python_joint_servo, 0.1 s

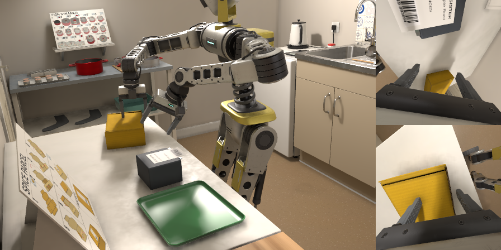R joints 78 35 -90 103 -101 86 -14, 428 -118 933, 2 0 -100, -99 13 -2, 85. L joints 94 79 -108 134 -114 47 -39, 397 220 989, 47 -34 -82, 85 -9 52, 89. Torso joints 461. Base. Camera 611 1445 1434, -24 -91 -34, -96 28 -6
right.servo_j([1.370, 0.615, -1.563, 1.798, -1.770, 1.497, -0.247])
right.gripper.move(0.085)
left.servo_j([1.647, 1.387, -1.886, 2.338, -1.991, 0.819, -0.677])
left.gripper.move(0.089)
torso.move(0.461)
base.move(0.000, 0.000, 0.000)

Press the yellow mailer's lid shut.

right.servo_j([1.361, 0.616, -1.564, 1.784, -1.758, 1.491, -0.263])
left.servo_j([1.576, 1.714, -1.926, 2.442, -2.070, 0.625, -0.889])
left.gripper.move(0.086)
